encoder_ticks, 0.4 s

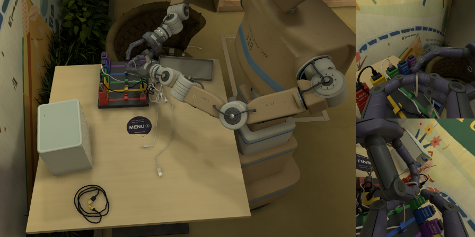R joints 73 64 -106 122 24 -32 116, 523 -236 148, 88 39 -25, 45 -60 66, 17, tips 0 -17 146, 0 17 147. L joints 62 -12 -62 56 -22 -13 138, 529 -230 154, 44 -85 -30, -89 -46 2, 0, tips 0 11 133, 0 -5 130. Torso joints 399. Base. Camera 685 730 1124, -20 -53 -82, -94 34 1
2873,2780,845,3432,2322,1686,3367,17,0,-17,146,0,17,147,2755,1912,1344,2691,1796,1895,3624,0,0,11,133,0,-5,130,399,0,0,2048

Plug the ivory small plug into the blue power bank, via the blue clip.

2871,2783,845,3430,2324,1690,3366,0,0,-12,146,0,8,147,2755,1912,1344,2691,1796,1894,3624,0,0,-2,124,0,8,122,399,0,0,2048
